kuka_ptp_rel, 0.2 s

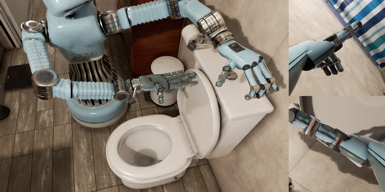R joints 115 19 -89 83 -93 -30 1, 536 379 462, -1 46 89, 1 89 -46, 108, tips 123 35 39, 29 204 87, 4 196 116, -20 206 87, -43 176 76. L joints 144 101 -102 77 75 -36 30, 773 504 576, 44 11 -89, -87 -20 -45, 0, tips 112 -93 55, 25 -106 128, 6 -111 127, -12 -116 123, -30 -152 106. Torso joints 87. Camera 1095 115 1083, -59 14 -80, 23 97 1

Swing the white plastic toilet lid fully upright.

R: PTP_REL {A1 0.16, A2 -1.54, A3 -0.01, A4 -1.84, A5 -0.37, A6 0.01, A7 0.60}
R: SET_middle({middle_x -5.9, middle_y 7.4, middle_z -9.2})
L: PTP_REL {A1 -0.03, A2 -0.02, A3 -0.01, A4 -0.05, A5 0.04, A6 0.03, A7 -0.03}
